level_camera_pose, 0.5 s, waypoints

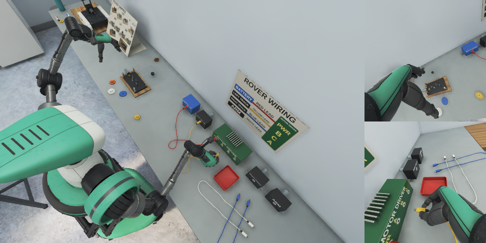R 228 1029 380, 49 72 49, 49 24 -84, 2, tips 15 35 124, 16 58 126, 7 45 63, -10 43 56, -22 42 51. L -363 677 806, 0 100 0, -66 0 -75, 96, tips 15 12 123, 21 -106 124, 4 -106 125, -13 -107 122, -28 -104 102. Base. Camera 1911, 3 86 51, 100 -3 0
R557757345549572549549524416002t500500500i500500500m500500500r500500500l500500500 L409669451500600500434500425096t500500500i500500500m500500500r500500500l500500500 B500500500

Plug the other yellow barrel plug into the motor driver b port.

R567766347553572545539526412000t501512496i502488496l501499501
